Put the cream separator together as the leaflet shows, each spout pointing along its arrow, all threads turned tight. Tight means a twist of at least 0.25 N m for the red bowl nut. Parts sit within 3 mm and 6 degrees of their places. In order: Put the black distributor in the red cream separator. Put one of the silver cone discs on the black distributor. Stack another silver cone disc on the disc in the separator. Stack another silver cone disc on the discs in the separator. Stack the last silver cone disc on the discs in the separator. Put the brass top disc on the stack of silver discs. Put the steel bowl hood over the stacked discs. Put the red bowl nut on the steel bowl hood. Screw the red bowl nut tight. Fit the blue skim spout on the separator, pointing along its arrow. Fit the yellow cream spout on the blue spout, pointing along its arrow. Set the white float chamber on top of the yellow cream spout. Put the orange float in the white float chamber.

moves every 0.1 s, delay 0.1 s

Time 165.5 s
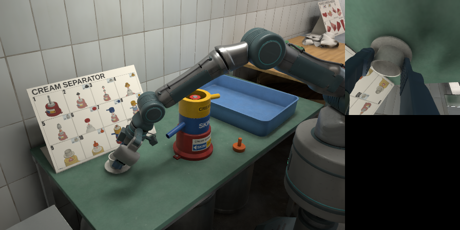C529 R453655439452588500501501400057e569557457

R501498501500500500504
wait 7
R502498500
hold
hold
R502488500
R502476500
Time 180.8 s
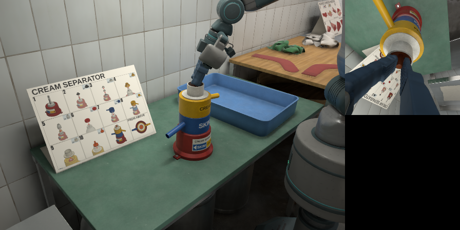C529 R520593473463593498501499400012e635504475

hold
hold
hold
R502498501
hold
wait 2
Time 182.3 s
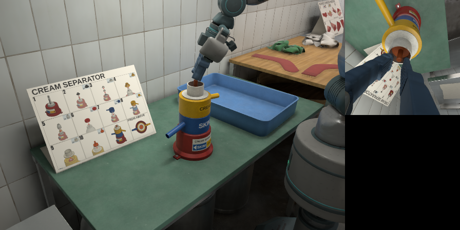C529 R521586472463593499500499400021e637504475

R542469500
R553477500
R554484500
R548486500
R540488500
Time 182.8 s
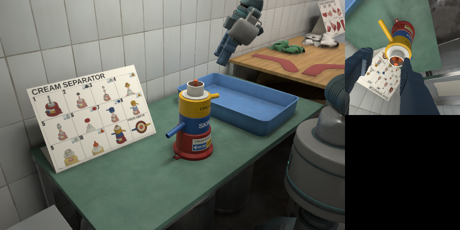C529 R542574472462593499500499400060e659502475

R531490500
R519494499
R508497499
hold
hold
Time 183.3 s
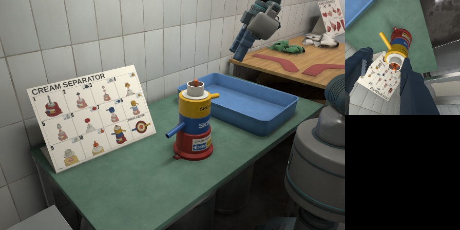C529 R553571472463593499500499400060e672503476

hold
R501499500
hold
hold
hold
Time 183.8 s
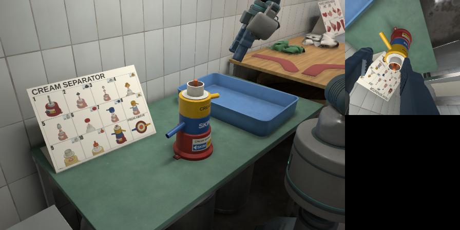C529 R553571472463593499500499400060e671502476

hold
hold
hold
hold
hold
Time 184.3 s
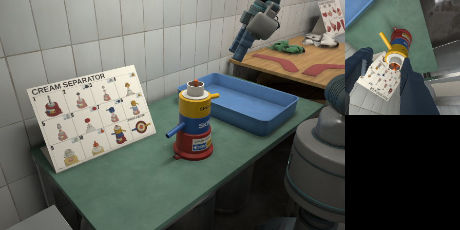C529 R553571472463593499500499400060e671502476

done
